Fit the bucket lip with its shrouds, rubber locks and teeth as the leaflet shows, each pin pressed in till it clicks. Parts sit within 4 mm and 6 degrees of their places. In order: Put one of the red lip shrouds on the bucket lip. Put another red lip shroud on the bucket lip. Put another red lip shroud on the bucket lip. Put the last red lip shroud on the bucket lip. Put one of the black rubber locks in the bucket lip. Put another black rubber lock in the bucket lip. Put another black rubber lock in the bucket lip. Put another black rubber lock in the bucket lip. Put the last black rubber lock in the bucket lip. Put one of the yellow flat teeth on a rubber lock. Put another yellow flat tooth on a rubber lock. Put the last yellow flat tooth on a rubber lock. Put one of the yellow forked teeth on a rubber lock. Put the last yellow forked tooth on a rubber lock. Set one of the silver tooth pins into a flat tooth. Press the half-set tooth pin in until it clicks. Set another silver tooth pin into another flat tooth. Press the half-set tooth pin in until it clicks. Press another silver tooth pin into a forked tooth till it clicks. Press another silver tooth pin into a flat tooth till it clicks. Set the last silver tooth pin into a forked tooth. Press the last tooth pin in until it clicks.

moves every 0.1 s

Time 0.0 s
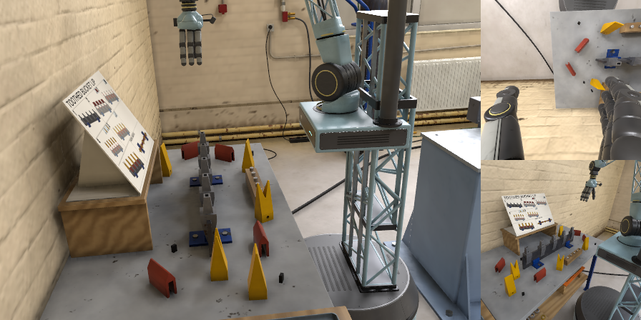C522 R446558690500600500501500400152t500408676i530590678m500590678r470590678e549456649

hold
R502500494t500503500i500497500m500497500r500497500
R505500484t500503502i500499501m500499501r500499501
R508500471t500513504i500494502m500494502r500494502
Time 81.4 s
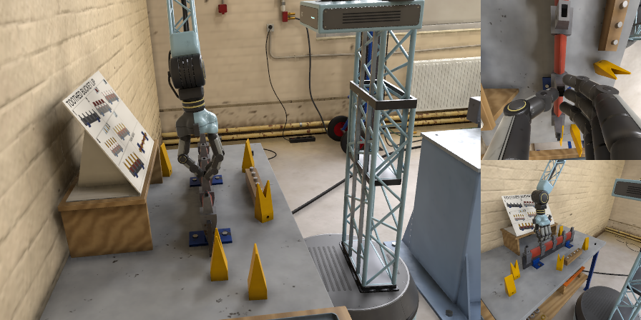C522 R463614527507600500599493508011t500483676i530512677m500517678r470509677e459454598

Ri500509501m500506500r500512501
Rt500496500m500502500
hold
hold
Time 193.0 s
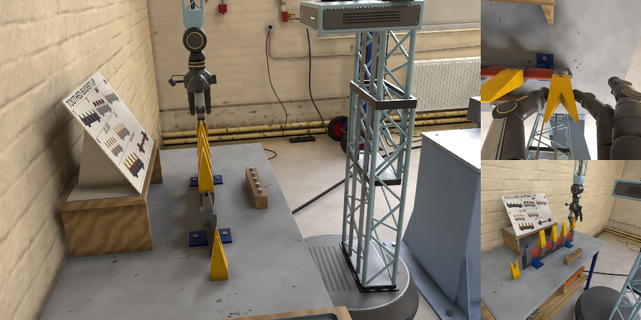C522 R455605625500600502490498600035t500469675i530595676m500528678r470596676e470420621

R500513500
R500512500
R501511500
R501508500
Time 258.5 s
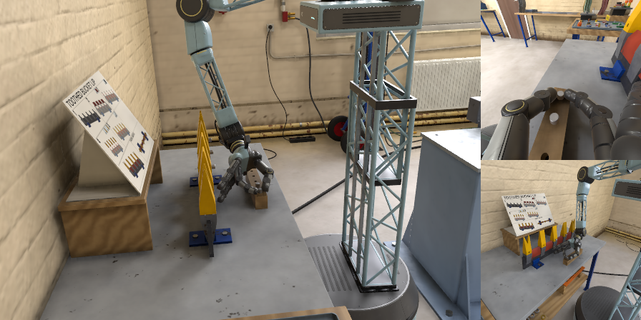C522 R502646560530538413405504469011t500481676i530625657m500515678r470624657e456510645

Rt500519491i500491508m500473486r500493506
Rt500518492i500491507r500492506
Ri500492506m500474487r500492506
Ri500492506r500492506
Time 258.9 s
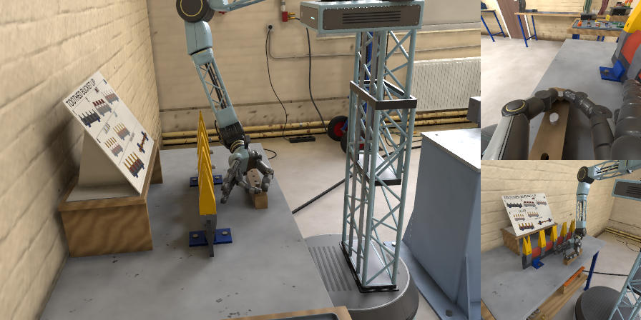C522 R502646560530538413405504469008t500483675i530614666m500514677r470615665e456510645

R500499500i500492505r500492505
R500496500i500493505r500492505
R500493500r500492505
R500490500i500496502r500492505
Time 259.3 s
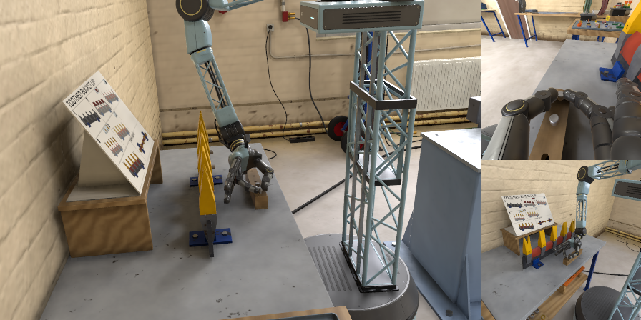C522 R502645560530538413405504469008t500483675i530607671m500514677r470605671e456508645

R501489500i500501499r500492504
R501486500i500501499r500494503
R500485500i500498501r500496502e498486503
R499483500i500496502r500496502e498484504
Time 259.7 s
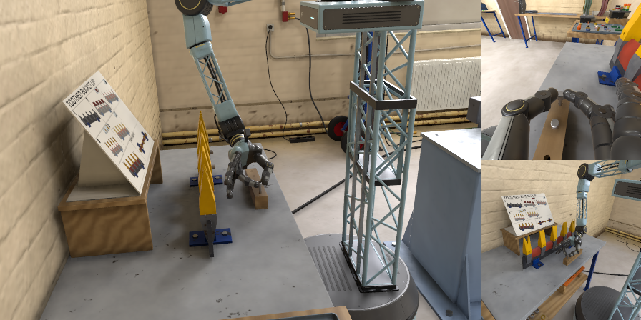C522 R502640560530539413405504469008t500483675i530605671m500514677r470597675e455504646

R501483500e499486505
R500482500i500496502
R502483497499499501500
R503485493499499503500i500496502
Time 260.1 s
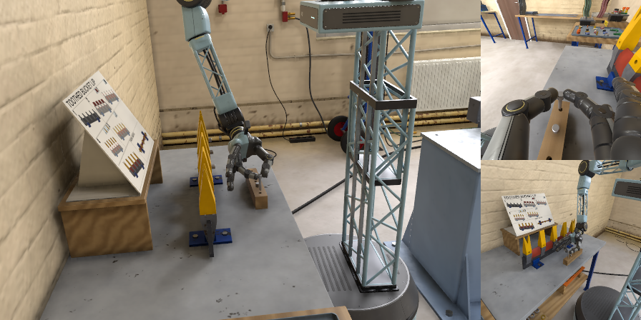C522 R503633560530538413405503469008t500483675i530601674m500514677r470595677e455497647

R504489489499499507500
R505496488499499512500
R505502488499499517500
R503504487499499519500i500498501e507514524
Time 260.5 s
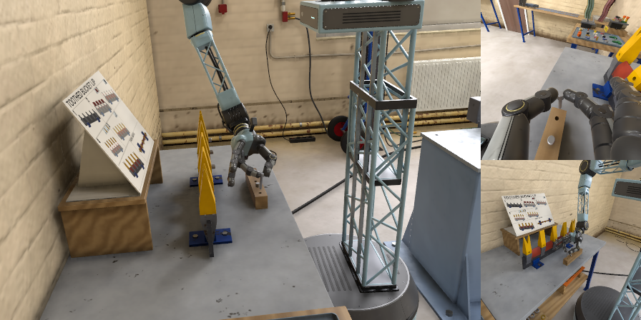C522 R504631555525541412406488468008t500483675i530598675m500514677r470595677e455497651

R500502488499499520500
R496497490500498520500
R492491493500498521500
R487485496501498521500
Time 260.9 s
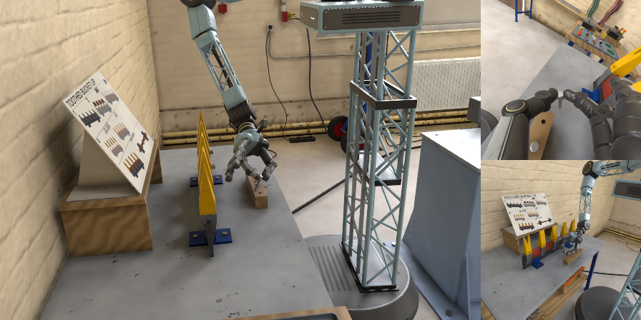C522 R503630550515546412414462466008t500483675i530597676m500514677r470595677e458500659

R485482499501498520500
R482478500502497520500
R482479500502497520500
R483478499503497520500
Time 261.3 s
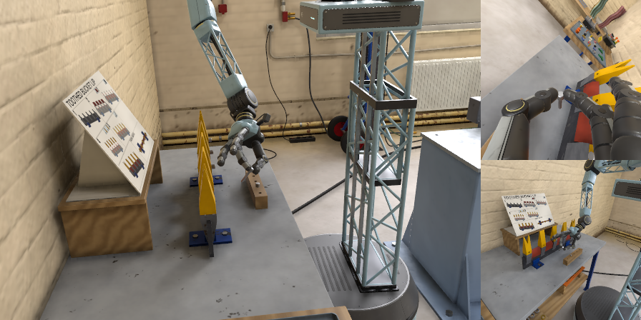C522 R496622550505550414429441461008t500483675i530597676m500514677r470595677e457491662

R485481498503497520500
R487484496504497520500
R491490492504497520500
R495496489505496520500
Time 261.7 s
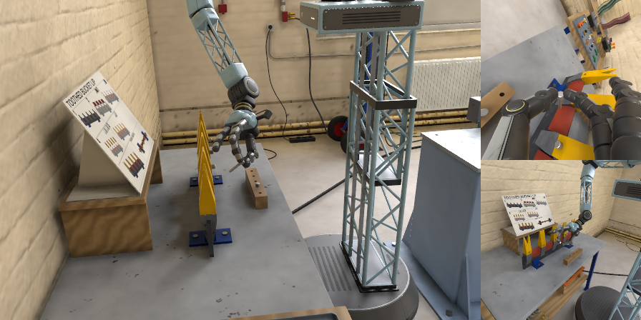C522 R491616549494554416449426456008t500483675i530597676m500514677r470595677e455480653

R500502485505496520500
R504508482505496520500
R507512479506496519500
R508514478507496519500
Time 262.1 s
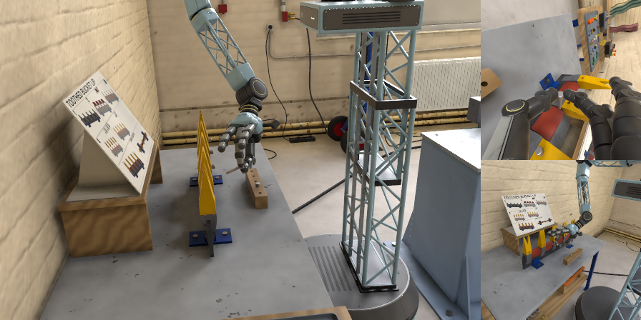C522 R491618542485557419474419448008t500483675i530597676m500514677r470595677e452481634

R506514479508496519500
R503513481508496519500
R498510484507496517500
R494508487507497515500
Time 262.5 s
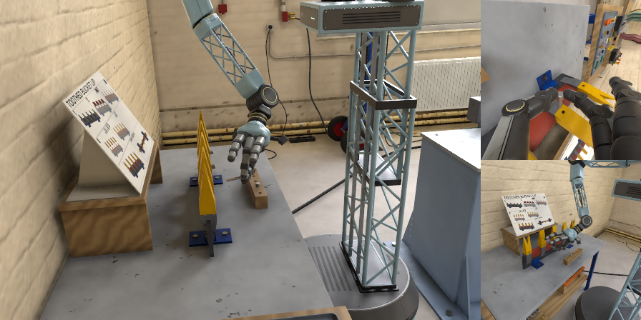C522 R492623534475559423498421439008t500483675i530597676m500514677r470595677e453484612

R489505491506498512500
R485503493504499508500
R486502496502499504500
hold
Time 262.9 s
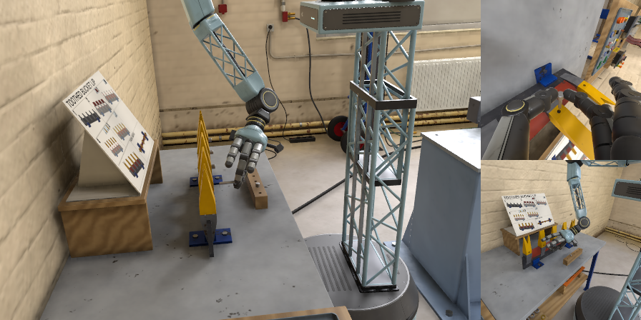C522 R487625531470560426509425435008t500483675i530596676m500514677r470595677e454483603

hold
hold
hold
hold
R498500500500501500500
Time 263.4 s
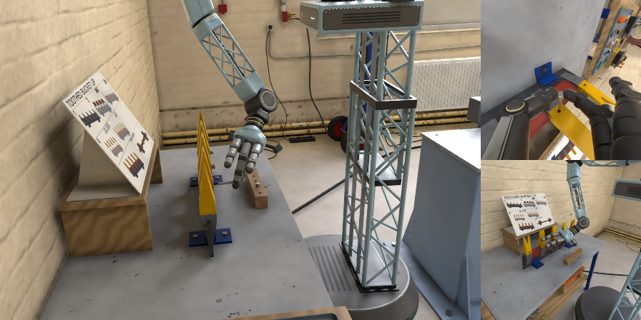C522 R486625531470560426509425435008t500483675i530596676m500514677r470595677e454483603

R495500499500502500500
R494500499500503500500
R495500500
R497500500
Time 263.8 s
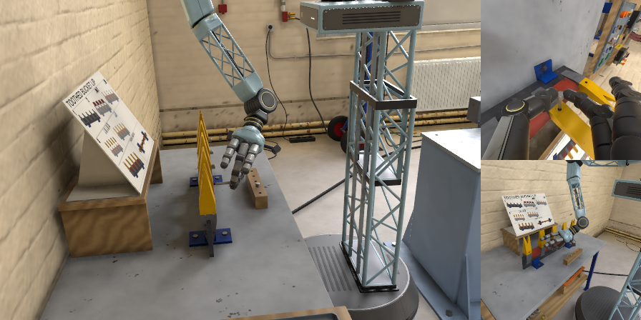C522 R484625531468560427507425434008t500483675i530596676m500514677r470595677e454483603

R497499500
R496499500
R495500500
R494500500
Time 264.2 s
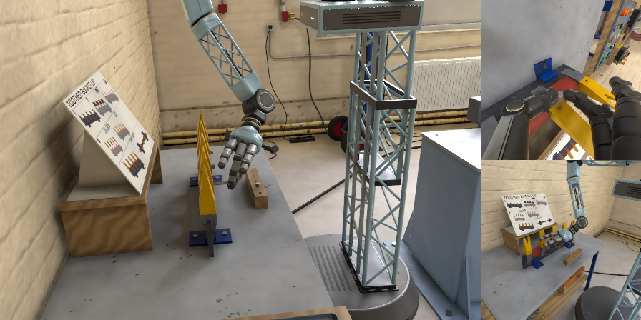C522 R483625531468560427507425434008t500483675i530596676m500514677r470595677e454482604

R494500500
R494499499
R494500499
R494500500
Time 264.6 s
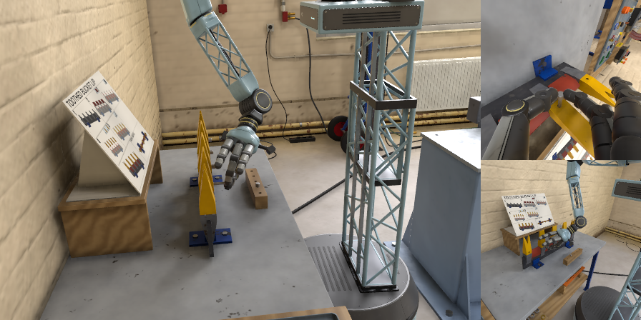C522 R480625530468560427507425434008t500483675i530596676m500514677r470595677e454481604

R494500500
R494500500
R494500499
R493500500
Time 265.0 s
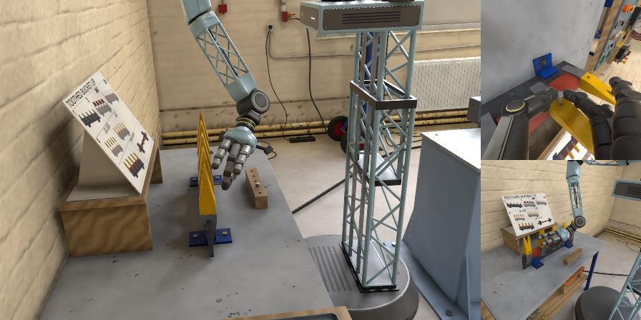C522 R478625530468561427507425434008t500483675i530596676m500514677r470595677e454480604

R492499500
hold
hold
hold
R499500500500500500500t500511496m500484493
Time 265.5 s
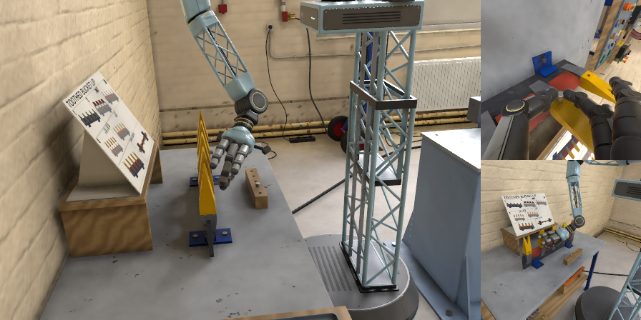C522 R477625530468561427507425434008t500483675i530596676m500514677r470595677e454480605

R500500500t500502499m500497499
Rt500499500m500501500
R502500499
R505499499t500499500
R509498499t500499500m500500499
R511495497t500497500m500502500
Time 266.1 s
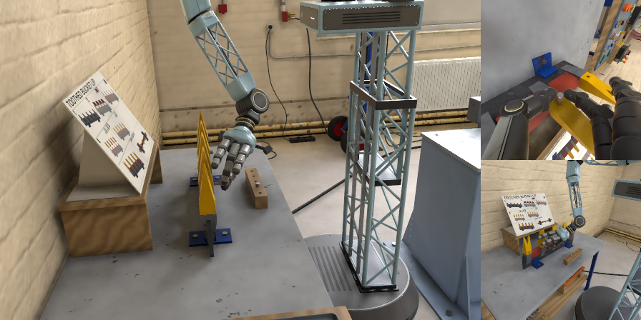C522 R479625530468561427507425434012t500481675i530596676m500516677r470595677e454480604

R510492494
R505491492i500507497m500503500r500507497
R501491492i500515492m500503500r500516491
R496494494i500519488r500517490
